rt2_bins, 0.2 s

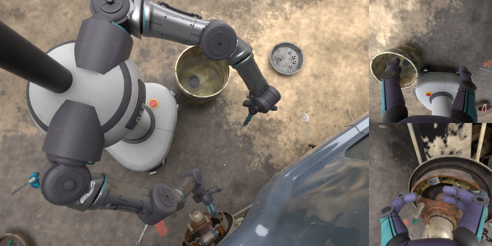R 411 -257 378, 69 -57 -45, 13 -51 85, 35, tips 0 -24 84, 8 21 85, -8 22 85. L 432 121 475, 0 0 -100, 0 -100 0, 83, tips 0 50 96, 8 -49 97, -8 -49 97. Camera 239 -79 1272, -2 13 -99, 97 23 1

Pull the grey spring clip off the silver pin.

0 129 127 125 136 129 125 173 128 131 128 128 127 128 128 126 128 128 128 128 128 128 128 0 128 128 128 128 128 128 128 128 128
